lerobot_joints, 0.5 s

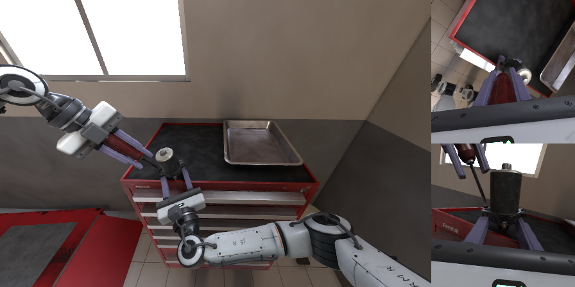R joints 57 3 -100 92 -47 -73 -83, 530 162 31, 90 40 15, 39 -92 9, 55. L joints 125 67 -111 109 -65 66 85, 481 225 115, 29 -44 -85, 64 -57 51, 32. Torso joints 361. Camera 159 2 389, 83 2 -56, 2 -100 0
{"right_j1.pos": 56.5, "right_j2.pos": 2.7, "right_j3.pos": -100.5, "right_j4.pos": 91.9, "right_j5.pos": -46.6, "right_j6.pos": -73.1, "right_j7.pos": -82.6, "right_grip.pos": 43, "left_j1.pos": 124.6, "left_j2.pos": 66.6, "left_j3.pos": -111.3, "left_j4.pos": 109.1, "left_j5.pos": -64.7, "left_j6.pos": 65.5, "left_j7.pos": 85.3, "left_grip.pos": 25, "t1.pos": 361.0}

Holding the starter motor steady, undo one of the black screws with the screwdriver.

{"right_j1.pos": 56.6, "right_j2.pos": 2.8, "right_j3.pos": -100.4, "right_j4.pos": 91.9, "right_j5.pos": -46.4, "right_j6.pos": -73.1, "right_j7.pos": -82.7, "right_grip.pos": 35, "left_j1.pos": 120.6, "left_j2.pos": 67.3, "left_j3.pos": -106.1, "left_j4.pos": 109.6, "left_j5.pos": -66.8, "left_j6.pos": 67.0, "left_j7.pos": 25.3, "left_grip.pos": 1, "t1.pos": 360.5}
